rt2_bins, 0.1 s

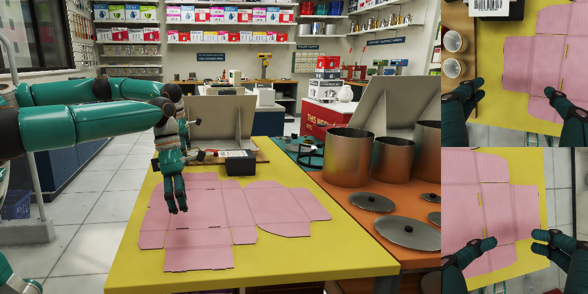R 680 -189 915, 18 -23 -96, -6 -97 22, 50, tips 0 -35 132, 12 32 130, -12 32 131. L 682 224 920, 17 14 -97, 1 -99 -15, 100, tips 0 59 146, 12 -58 147, -12 -58 147. Base. Camera 713 -809 1254, 9 95 -29, 100 -10 0

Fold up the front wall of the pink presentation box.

0 128 128 128 128 128 128 157 128 127 129 128 128 128 128 128 128 128 128 128 128 128 128 51 128 128 128 128 128 128 128 128 128 128 128 128
